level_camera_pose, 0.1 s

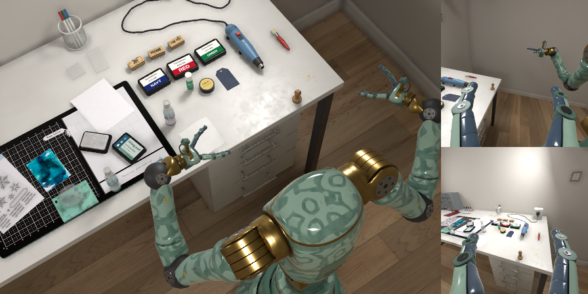R 340 1235 847, -78 7 62, 62 -3 78, 83, tips 0 -49 96, 0 49 97. L -72 1234 677, 81 7 59, 59 -12 -80, 83, tips 0 50 96, 0 -49 97. Camera 2324, -4 88 47, 100 5 0
R585809462422507562562497578083t500500500i500500500 L482809419581507559559488420083t500500500i500500500

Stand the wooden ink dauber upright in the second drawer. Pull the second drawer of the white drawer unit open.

hold
